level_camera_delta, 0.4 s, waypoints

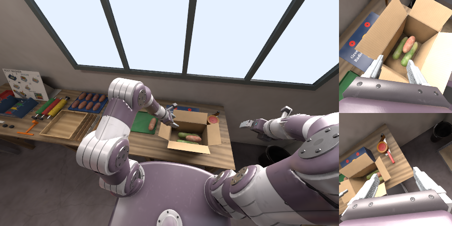R 404 484 263, 14 89 44, 88 9 -47, 94. L 35 652 423, 54 83 17, 24 5 -97, 65. Base. Head 8 53. Camera 906, 0 80 61, 100 0 0

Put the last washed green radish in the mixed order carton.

R500500500500500500500 L375498533505462502500 B500500500
